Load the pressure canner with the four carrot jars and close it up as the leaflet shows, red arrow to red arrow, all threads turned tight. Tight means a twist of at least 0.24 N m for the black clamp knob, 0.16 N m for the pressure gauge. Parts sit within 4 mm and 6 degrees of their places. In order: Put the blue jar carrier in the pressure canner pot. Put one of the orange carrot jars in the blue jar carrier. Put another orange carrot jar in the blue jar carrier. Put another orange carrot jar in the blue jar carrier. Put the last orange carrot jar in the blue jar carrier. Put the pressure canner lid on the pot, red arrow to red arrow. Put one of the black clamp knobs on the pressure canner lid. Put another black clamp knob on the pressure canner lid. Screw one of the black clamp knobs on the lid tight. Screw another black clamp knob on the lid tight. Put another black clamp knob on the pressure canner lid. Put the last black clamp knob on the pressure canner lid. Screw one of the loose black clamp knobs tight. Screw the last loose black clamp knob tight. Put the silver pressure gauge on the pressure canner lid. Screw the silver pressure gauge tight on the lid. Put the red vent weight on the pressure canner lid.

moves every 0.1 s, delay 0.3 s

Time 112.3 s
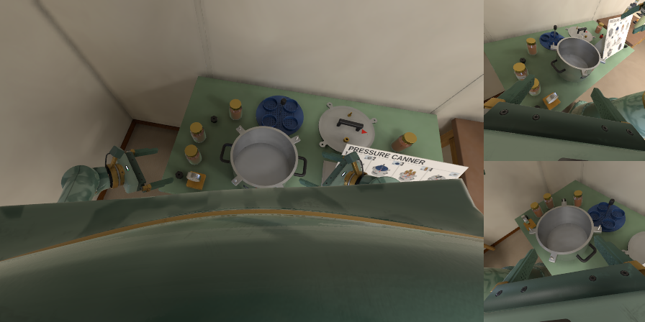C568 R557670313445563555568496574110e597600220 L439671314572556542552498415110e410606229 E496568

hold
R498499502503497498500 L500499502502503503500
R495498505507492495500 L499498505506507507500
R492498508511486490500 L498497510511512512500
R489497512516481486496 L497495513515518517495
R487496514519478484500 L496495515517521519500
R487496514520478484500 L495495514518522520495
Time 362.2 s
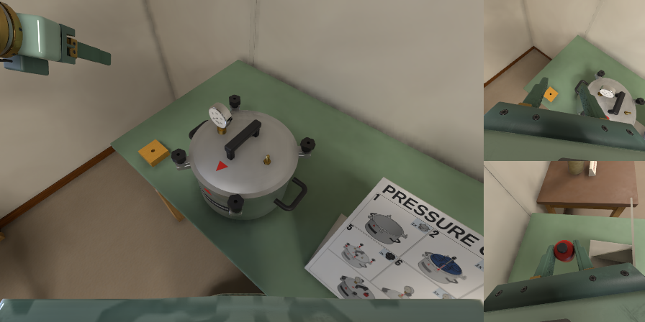C556 R638588272567571478469500405035e638533224 L433559346518568571597500475061e372556267 E500556

R474494552501471500500
R468499549501472500500
R462501547500472500500
R460502545500473500500
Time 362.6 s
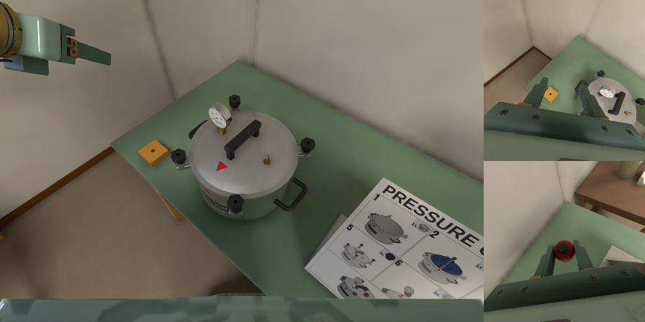C556 R633581294570571507510499401035e639536232 L433559346518568571597500475061e372556267 E500556

R456502542500473500500
R453502539500472501500
R451502534500472501500
R448502531501471501500
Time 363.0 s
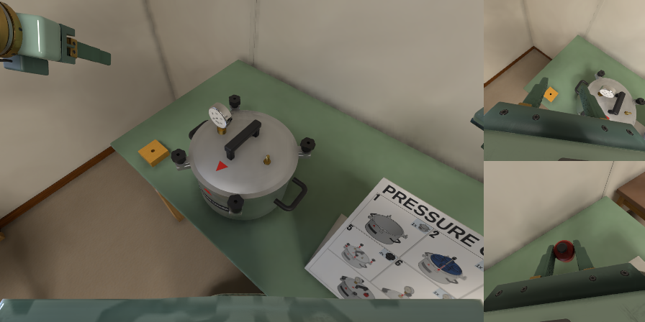C556 R617581314562570534549499413035e637540246 L433559346518568571597500475061e372556267 E500556

R445503528501470500500
R444503525500469500500e491506521
R443502520500469501500
R442502515500468501500
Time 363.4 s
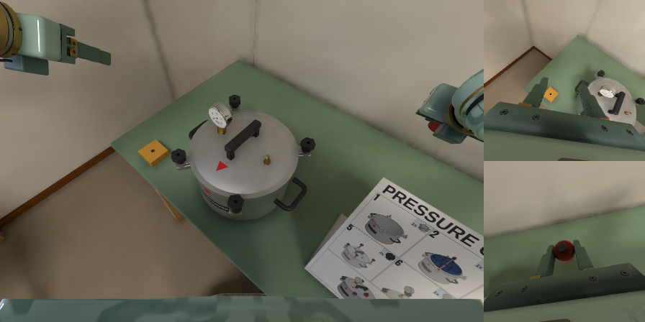C556 R596582329543570556580499440035e634545258 L433559346518568571597500475061e372556267 E500556

R444503508500468501500
R444502504500468501500
R445502498500468501500
R445503494500467501500
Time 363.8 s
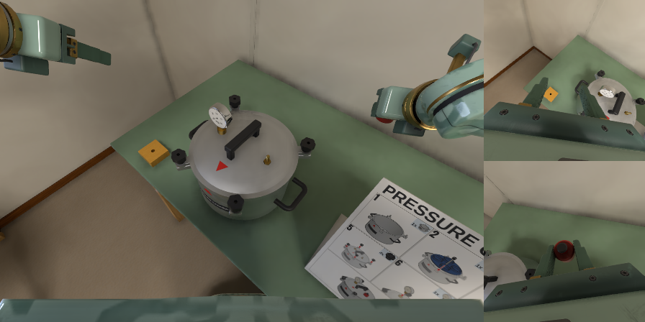C556 R572583337514571569598499482035e630548266 L433559346518568571597500475061e373556267 E500556

R446503488500468501500
R448503483500468501500
R451505478499467500500
R456510473499468500500
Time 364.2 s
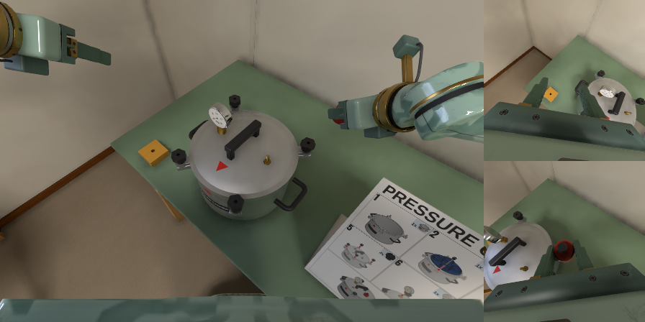C556 R549584336481571568596499528035e627551271 L433559346518568571597500475061e373556267 E500556

R465521468500470501500
R476531467500473501500
R487532477499479501500e503507492
R495527490499487501500e502503496
